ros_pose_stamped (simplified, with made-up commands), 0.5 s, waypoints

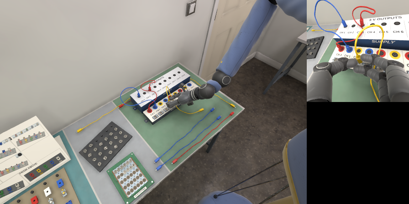R 556 -526 89, 70 -16 -69, -46 -84 -28, 0, tips 0 -12 160, 15 15 162, -15 -1 156. Base. Camera 494 119 921, 15 -60 -79, -98 -20 -4
pose: {position: {x: 0.5557, y: -0.5263, z: 0.0892}, orientation: {x: -0.876, y: 0.280, z: -0.391, w: 0.034}}
gripper: {position: 0.0000}
thumb: {thumb_x: 0.0000, thumb_y: -0.0119, thumb_z: 0.1597}
index: {index_x: 0.0152, index_y: 0.0155, index_z: 0.1624}
middle: {middle_x: -0.0152, middle_y: -0.0010, middle_z: 0.1561}
base: {forward: 0.0000, left: 0.0000, turn_left: 0.000}

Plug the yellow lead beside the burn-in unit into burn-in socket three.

pose: {position: {x: 0.5581, y: -0.5270, z: 0.0827}, orientation: {x: -0.876, y: 0.281, z: -0.391, w: 0.035}}
thumb: {thumb_x: 0.0000, thumb_y: 0.0082, thumb_z: 0.1445}
index: {index_x: 0.0152, index_y: -0.0115, index_z: 0.1454}
middle: {middle_x: -0.0152, middle_y: -0.0089, middle_z: 0.1501}
